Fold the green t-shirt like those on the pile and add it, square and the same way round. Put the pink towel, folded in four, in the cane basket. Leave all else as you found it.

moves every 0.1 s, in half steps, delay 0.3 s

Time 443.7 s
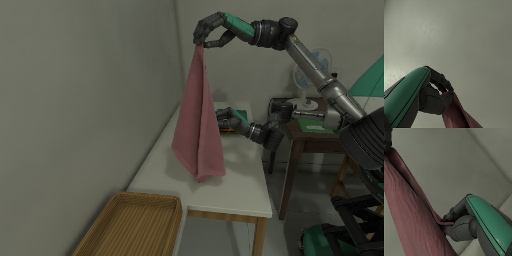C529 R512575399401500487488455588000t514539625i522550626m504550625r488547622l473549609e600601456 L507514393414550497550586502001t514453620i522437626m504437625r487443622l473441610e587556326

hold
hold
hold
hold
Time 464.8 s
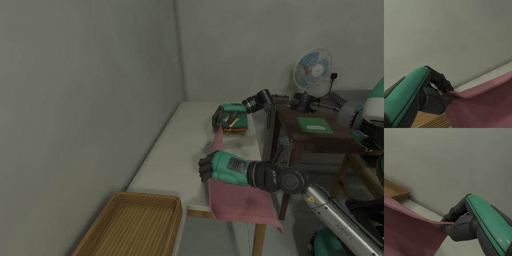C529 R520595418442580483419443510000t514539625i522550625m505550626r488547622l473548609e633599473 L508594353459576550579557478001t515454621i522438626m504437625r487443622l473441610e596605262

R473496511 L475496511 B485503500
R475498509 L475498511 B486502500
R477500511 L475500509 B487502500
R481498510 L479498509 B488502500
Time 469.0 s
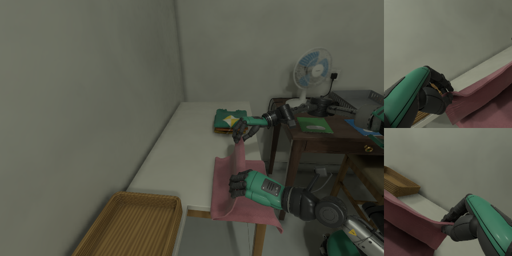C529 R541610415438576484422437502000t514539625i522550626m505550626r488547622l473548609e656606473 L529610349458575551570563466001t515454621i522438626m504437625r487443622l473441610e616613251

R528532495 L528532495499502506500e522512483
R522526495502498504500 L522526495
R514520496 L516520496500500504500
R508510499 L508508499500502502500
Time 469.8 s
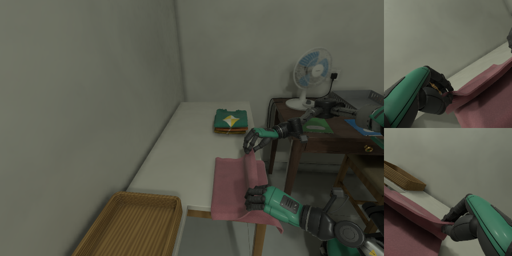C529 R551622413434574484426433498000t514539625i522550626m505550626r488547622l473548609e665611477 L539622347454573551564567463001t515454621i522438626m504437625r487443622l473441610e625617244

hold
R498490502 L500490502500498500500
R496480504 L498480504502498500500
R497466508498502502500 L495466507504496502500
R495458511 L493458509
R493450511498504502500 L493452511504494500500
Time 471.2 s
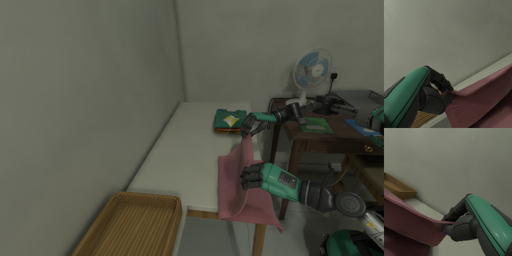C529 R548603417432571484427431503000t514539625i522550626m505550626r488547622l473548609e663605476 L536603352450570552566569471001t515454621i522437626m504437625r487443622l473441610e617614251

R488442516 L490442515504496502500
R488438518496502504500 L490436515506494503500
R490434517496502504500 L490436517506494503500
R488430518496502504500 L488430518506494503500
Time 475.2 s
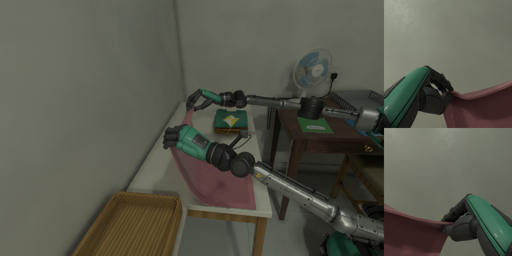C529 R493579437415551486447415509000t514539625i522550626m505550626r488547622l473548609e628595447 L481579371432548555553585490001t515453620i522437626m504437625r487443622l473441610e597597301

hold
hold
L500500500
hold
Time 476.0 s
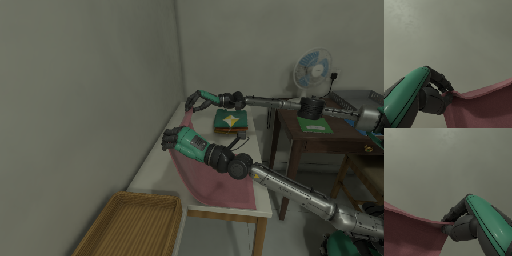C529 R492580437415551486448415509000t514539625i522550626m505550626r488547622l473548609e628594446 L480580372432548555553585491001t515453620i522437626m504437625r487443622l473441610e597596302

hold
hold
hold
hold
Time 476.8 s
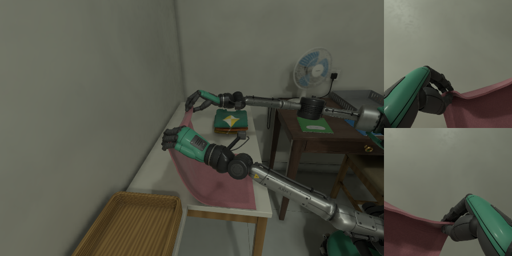C529 R492580437415551486448415509000t514539625i522550626m505550626r488547622l473548609e628594446 L480580372432548555553585491001t515453620i522437626m504437625r487443622l473441610e597596302

R502498500 L502498500
R506500499498500496500 L506502499500500496500
R510504499497500492500 L510506497499500492500
R516510496496500486500e512490517 L513508494498500486500
R519512494498500482500 L519510494498500482500
R526512495498500480500 L527510493496500480500
R530512495498500480500 L531512492494502481500
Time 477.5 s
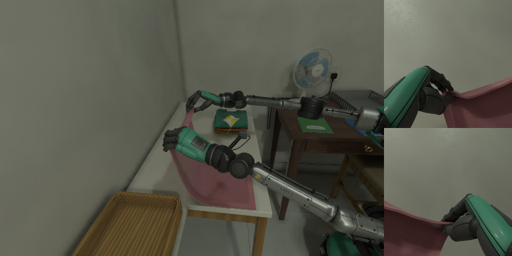C529 R493581437417554485445417510000t514539625i522550626m505550626r488547622l473548609e628594447 L481581371434551555556583490001t515453620i522437626m504437625r487443622l473441610e597597301

R534510494498500480500 L533512492494502483500
R537510492500498482500 L536510494494502485500
R541510491500498484500 L539510491494504485500
R543510493500498484500 L543508491494504485500
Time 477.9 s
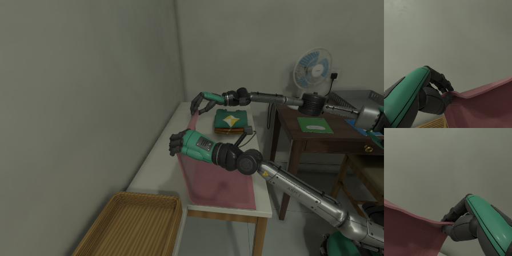C529 R499584436425564484434426512000t514539625i522550625m505550626r488547622l473548609e631592452 L487584370442561554566574488001t515453621i522438626m504437625r487443622l473441610e597597295

R543508493500498486500 L545510491492504487500
R543510491501498488500 L545510491493504489500
R545512491501498490500 L543512491495504491500
R545514491501496490500 L543514491495504493500
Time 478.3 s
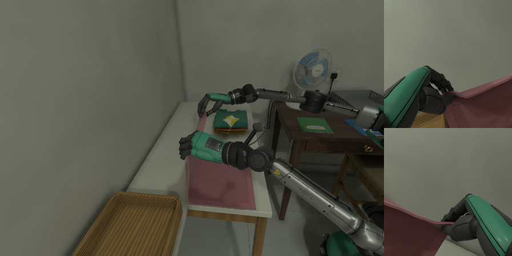C529 R507586434433572484426434512000t514539625i522550625m505550626r488547622l473548609e636592457 L495586369449569552573566484001t515454621i522438626m504437625r487443622l473441610e598598288

R541514493501496492500e529496525 L541514491495504495500e510502465
R538514494499498494500 L537514492495502495500e508500469
R530510495500498496500 L530510495498502496500e507500477
R522510495500498496500 L522510497
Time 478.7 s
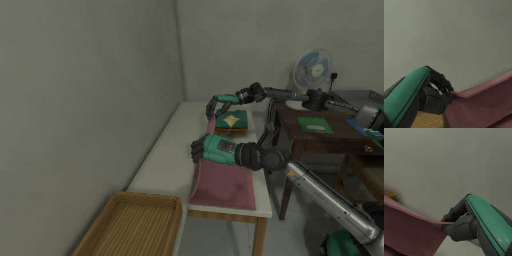C529 R516589433438577483421439510000t514539625i522550625m505550626r488547622l473548609e642592463 L504590367455574551577561480001t515454621i522438626m504437625r487443622l473441610e599599281

R512504497 L512502499
hold
hold
hold
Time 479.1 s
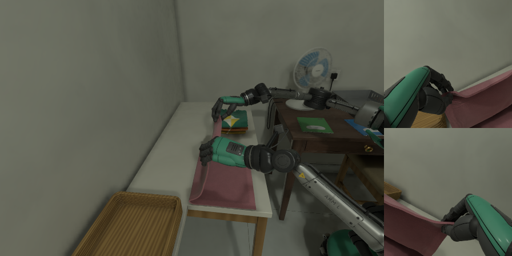C529 R521592432440578482420441509000t514539625i522550625m505550626r488547622l473548609e646592466 L509592366457575550577559478001t515454621i522438626m504437625r487443622l473441610e601600276

hold
hold
hold
hold
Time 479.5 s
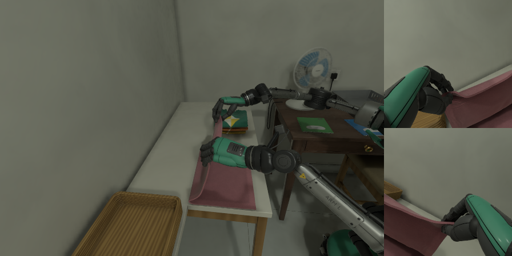C529 R522592432441578482420441509000t514539625i522550625m505550626r488547622l473548609e646592467 L510592366457575550578559478001t515454621i522438626m504437625r487443622l473441610e601600275

hold
hold
hold
hold
hold
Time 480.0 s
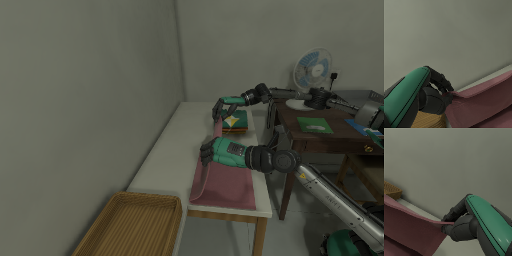C529 R522592432441578482420441509000t514539625i522550625m505550626r488547622l473548609e646592467 L510592366457575550578559478001t515454621i522438626m504437625r487443622l473441610e601600275

L502500498
R508504499 L508506497498502500500
R514510496502498500500 L513512494
R524518495 L521518493498504502500
R529524493502498502500 L529522491498504502500
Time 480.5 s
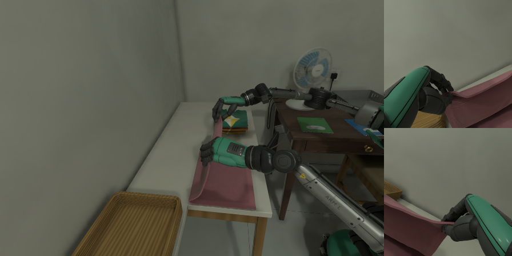C529 R522592432441578482420441509000t514539625i522550625m505550626r488547622l473548609e646592467 L510592366457575550578559478001t515454621i522438626m504437625r487443622l473441610e601600275

R533530492502498502500 L533528490498506502500
R533532490502498504500 L533532490498506504500
R533534492502498504500 L533534490498506504500
R533536492 L533536490498506504500
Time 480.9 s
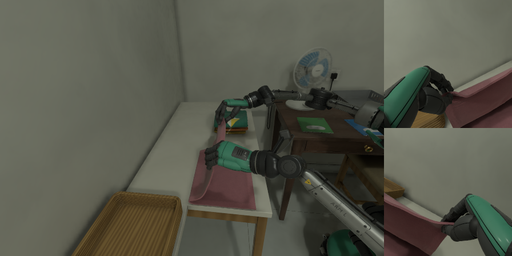C529 R526595431440578482420441508000t514539625i522550625m505550626r488547622l473548609e650594469 L513596365457575550576560475001t515454621i522438626m504437625r487443622l473441610e603602271

R533538492502496502500 L533536490498506504500
R533538492502496504500 L533538490496506504500
R533540492503498506500 L531538490496504504500
R533540492503498506500 L531540492499504506500
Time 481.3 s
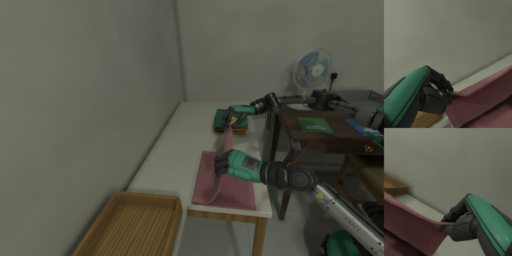C529 R532602429439577483421439506000t514539625i522550625m505550626r488547622l473548609e655598473 L520603363457575551574561472001t515454621i522438626m504437625r487443622l473441610e606607265

R532542494505498505500 L531540492499506508500e521520471
R532542494505498505500e529516511 L531542492501506508500e523520473
R529542493503500508500e527516509 L529540493501504508500e521522475
R530538495503500508500 L529538493501504510500
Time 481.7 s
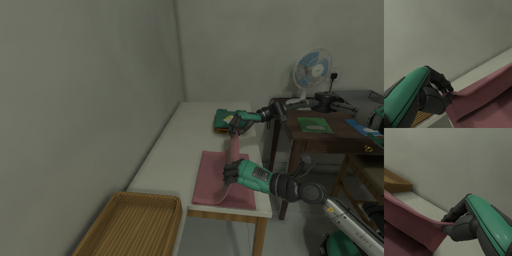C529 R539610427436575483423436503000t514539625i522550626m505550626r488547622l473548609e662602476 L526611361456574551570564468001t515454621i522438626m504437625r487443622l473441610e610611260

R528542495503498508500 L527538493499504510500
R524536495503498510500 L524536495499504510500
R522532497503498510500 L520532496501502510500
R518528498503498510500 L518528496501502510500
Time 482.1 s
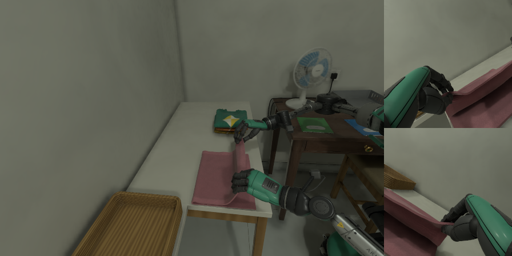C529 R545619426433572485427432501000t514539625i522550626m505550626r488547622l473548609e667606478 L532619360453571553565568466001t515454621i522438626m504437625r487443622l473441610e614616255

R512522499 L514522496501502510500
R510516497500500504500 L508516497
R506506499500500504500 L504508500500500504500
hold
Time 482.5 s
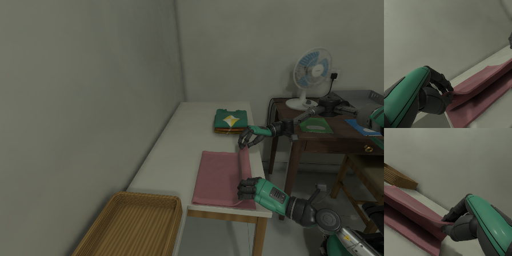C529 R549625425428568485431427498000t514539625i522550626m505550626r488547622l473548609e672610479 L537626359449567554559572465001t515454621i522438626m504437625r487443622l473441610e618622252

L502498500
hold
hold
R504506500500500502500 L504504500500498502500
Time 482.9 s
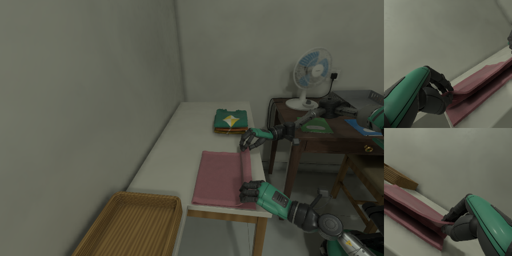C529 R550628425426566486433426498000t514539625i522550626m505550626r488547622l473548609e673612479 L538628359447566554556575464001t515454621i522438626m504437625r487443622l473441610e620625252

R506510499500502504500 L508510499500498504500
R510514499501502506500 L510514499503498506500
R510512497501502508500 L508512497503496508500
R510514497501502508500 L508512497503496508500
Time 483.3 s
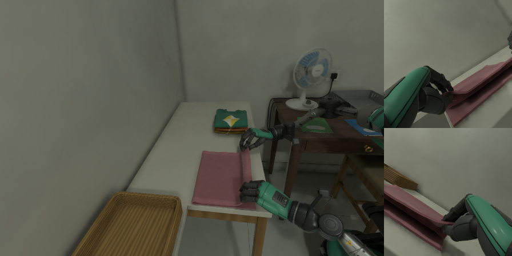C529 R550628425426566486434425498000t514539625i522550626m505550626r488547622l473548609e673612479 L538628359447565554556575465001t515454621i522438626m504437625r487443622l473441610e620625252

R508512499t505534484l500501500 L508510499501498506500
R502504500502500504500t504526489i498488494m499494496r500503500l499503501 L504504502500498504500t502488495i499515495m500507498l500499500
R496494500t502514496i498495498m499498499r500504500l499504501 L498496502t501504501i499506498m500503499r500496500l500496500
R494490499t501498499i499509501m499507499r500506499l499510501 L494492503t500516504i499499500m500499500r500493500l500493500
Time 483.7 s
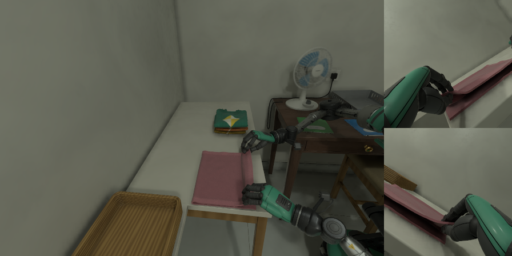C529 R552631425423562487437422499000t514539625i522550626m505550626r488547622l473548609e675615479 L540631359443562554553578467001t515453621i522438626m504437625r487443622l473441610e623631252

R494490499t501501500i498502500m500503500r500505500l500505500 L492490503i499500500m500501500r500495500l500495500
R494490499t501495500i499510500m501508500r500508500l500508500 L495490505t500520502i500492500m500494500r500492500l500492500
R492490499t501497500i499503498m501503500r500505500l501502499 L495488505t500506501i500498500m500499500r500498500l500498500
R494490501t500492499i499508498m500507499r500508500l500506500 L496490504t500507500i500494500m500494500r500494500l500494500
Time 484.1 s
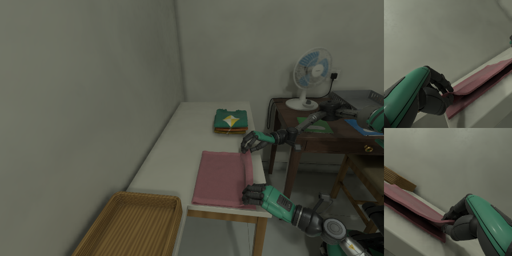C529 R551630425422561488439421498000t514540625i522553626m504552626r488550622l472553610e674615478 L539631359441561553552579467005t515459622i521439625m504438625r487440622l473438610e623632253

R496492500t500498500i500500499m500501500r500502500l500502500 L496492502t499500500i500498500m500498500r500498500l500498500
R504492500t500494500i501505501m500505500r500507500l500507500 L504494498t500506500i500493500m500493500r500493500l500492500
R514494498t500491500i501508501m500509500r500510500l500509500 L513494494t500506500i500493500m500493500r500493500l500493500
R524496499t500486500i500513500m500514500r500510500l501512500 L523496489
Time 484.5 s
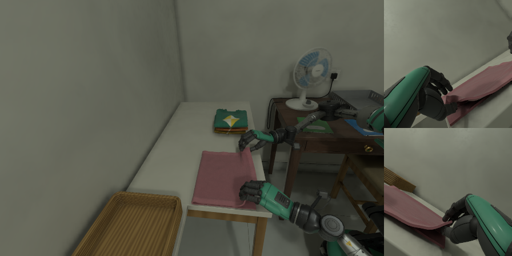C529 R550629425422561488439421498008t515536624i520559625m504559625r488558621l472560609e673615478 L538629360441561553552579467024t515474625i521434625m504434625r487434622l473432610e622631254

R530498499r500511500l500511500 L527496489
R532498498i500506500 L531500486
R536498498 L532498484
R540494497 L536494484e521484473
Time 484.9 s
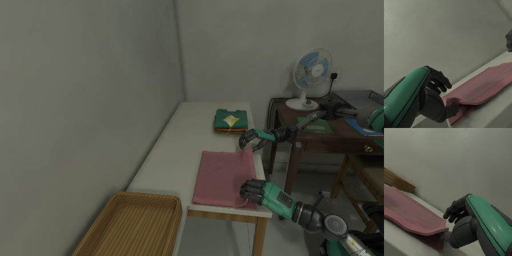C529 R552628425422561488439421498027t515526624i521568625m504568625r488568621l472570609e675614479 L540628359441561553552579467038t515480625i521426626m504426625r487426622l473424610e623631253

R542488497 L538488483
R542480499 L540480483
R540476499 L538476481
R534468498 L532468484
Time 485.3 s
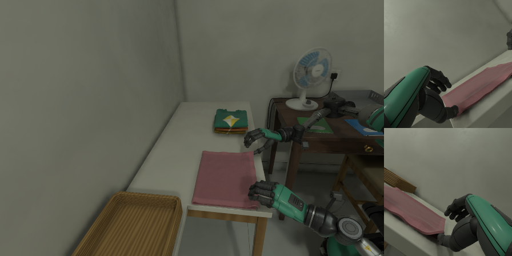C529 R559627424422561488439421498040t515519624i521574625m504574625r488575621l472576609e681612480 L547627356441561553552579467040t515481625i521425626m504425625r487425622l473423610e627630248

R526468499 L525468489
R516478500 L515478494
hold
hold
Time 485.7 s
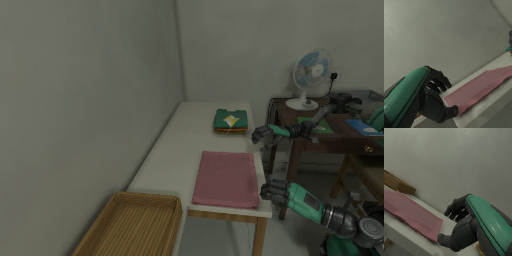C529 R567622424422561488439421498040t515519624i521574625m504574625r488575621l472576609e688607481 L554623353441561553552579467040t515481625i521425626m504425625r487425622l473423610e631625243

hold
hold
R494496499500498496500t500498500i500502500m500502500r500502500l500502500
R487494495499494492500l500503500
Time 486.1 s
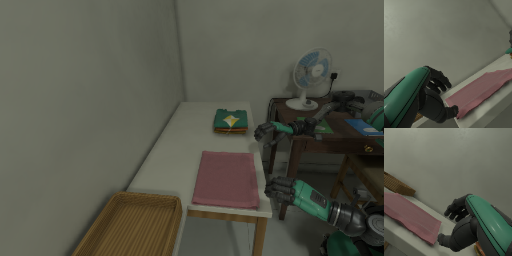C529 R569620424422561488439421498040t515519624i521574625m504574625r488575621l472576609e690605482 L556620352441561553552579467040t515481625i521425626m504425625r487425622l473423610e632623242

R479490494500490486500t500495500i500505500m500505500r500505500l500505500
R475488493502488484500t500498500i500502500m500502500r500502500l500502500
R471488489504486481500t500494500i500506500m500506500r500506500l501505500
R468490486504486481500t500498500i500502500m500502500r500502500l500502500
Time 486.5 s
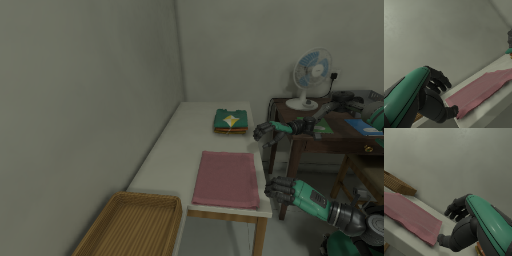C529 R568619424424563486437423497043t515518624i521576625m504576625r488576621l472578609e689605481 L556620352441561553552579467040t515481625i521425626m504425625r487425622l473423610e632623242

R466490484506484479500t500493500i500507500m500507500r500507500l500507500
R466492484506484479500t500498500i500502500m500501500r500502500l500501500
R466494482506484479500t500493500i500507500m500506500r500507500l500506499
R465496480508484481500t500498500i500502500m500502500r500501500l500501500e444480488
